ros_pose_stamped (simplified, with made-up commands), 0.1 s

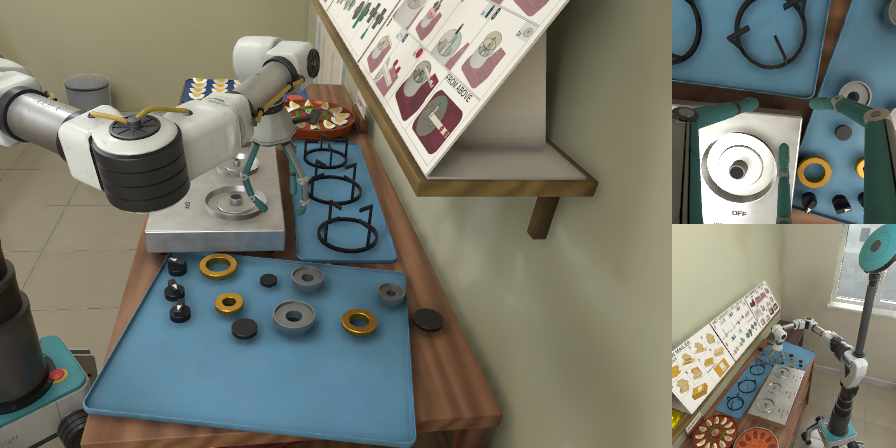R 494 -425 115, 17 -7 -98, -86 -50 -12, 75, tips 0 -44 200, 38 22 200, -37 22 200. Base. Camera -122 -1160 665, 61 59 -53, 72 -69 8
pose: {position: {x: 0.4942, y: -0.4245, z: 0.1155}, orientation: {x: -0.862, y: 0.499, z: -0.092, w: 0.014}}
gripper: {position: 0.0746}
thumb: {thumb_x: 0.0000, thumb_y: -0.0440, thumb_z: 0.1997}
index: {index_x: 0.0380, index_y: 0.0219, index_z: 0.1997}
middle: {middle_x: -0.0375, middle_y: 0.0216, middle_z: 0.1998}
base: {forward: 0.0000, left: 0.0000, turn_left: 0.000}

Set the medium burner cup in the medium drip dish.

pose: {position: {x: 0.4644, y: -0.4967, z: 0.0999}, orientation: {x: -0.863, y: 0.494, z: -0.109, w: 0.014}}
gripper: {position: 0.0750}
thumb: {thumb_x: 0.0000, thumb_y: -0.0437, thumb_z: 0.1997}
index: {index_x: 0.0377, index_y: 0.0218, index_z: 0.1996}
middle: {middle_x: -0.0376, middle_y: 0.0218, middle_z: 0.1997}
base: {forward: 0.0000, left: -0.0002, turn_left: 0.000}
